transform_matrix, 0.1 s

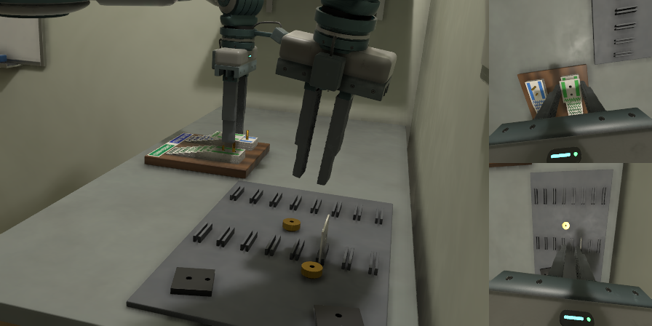R 607 -520 127, -2 18 -98, 74 -66 -13, 22. L 628 -137 76, 0 0 -100, -57 -82 0, 50. Base. Camera 292 -1109 338, 33 89 -30, 94 -33 6
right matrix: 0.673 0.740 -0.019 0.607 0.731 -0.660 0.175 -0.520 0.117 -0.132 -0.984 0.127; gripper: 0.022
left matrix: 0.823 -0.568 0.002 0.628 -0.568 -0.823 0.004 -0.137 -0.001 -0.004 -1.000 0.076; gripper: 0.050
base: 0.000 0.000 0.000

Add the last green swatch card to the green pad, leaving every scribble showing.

right matrix: 0.587 0.809 -0.001 0.611 0.809 -0.587 0.011 -0.555 0.008 -0.008 -1.000 0.099
left matrix: 0.823 -0.568 0.003 0.628 -0.568 -0.823 0.002 -0.137 0.001 -0.004 -1.000 0.076; gripper: 0.044
